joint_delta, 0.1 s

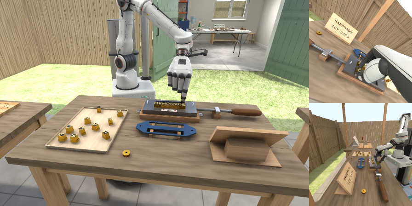R joints -42 3 119 -73 60 84, 545 244 925, 15 -6 -99, 91 -37 16, 3, tips 21 51 176, 22 88 178, 10 63 89, -15 60 80, -31 60 72. Torso joints 402. Base. Camera 1246 -39 1294, -86 17 -47, 20 98 -1

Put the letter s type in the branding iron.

R517506482551489453497t502511496i502490497m500500501r500500500l501500500 B500500500
